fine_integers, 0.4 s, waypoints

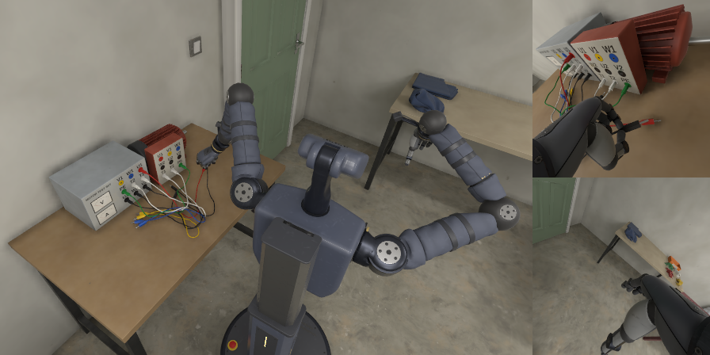R 506 -186 396, 0 0 -100, 100 0 0, 96, tips 15 -12 123, 21 106 124, 4 106 125, -13 107 122, -28 104 102. L 341 616 70, 21 7 -98, 70 -71 10, 0, tips 17 -37 106, 19 -54 108, 7 -45 62, -10 -43 56, -22 -42 51. Base. Camera -583 -149 1107, 66 32 -68, 49 -87 7
50614,-18641,39650,-22198,-22202,7,9600,1494,-1206,12305,2111,10565,12424,395,10633,12532,-1255,10669,12163,-2815,10436,10223,34080,61636,6973,28669,11936,3401,0,1709,-3705,10571,1889,-5361,10762,669,-4488,6235,-971,-4254,5604,-2197,-4161,5095,0,0,0

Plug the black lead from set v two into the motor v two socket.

50559,-18585,39683,-22205,-22209,6,9600,1492,-1200,12307,2112,10562,12425,393,10631,12533,-1256,10666,12164,-2815,10434,10224,31967,62609,7504,26366,16081,3356,0,1817,-4285,10336,1981,-4850,10427,670,-4494,6233,-980,-4251,5601,-2167,-4166,5098,-5,1,4
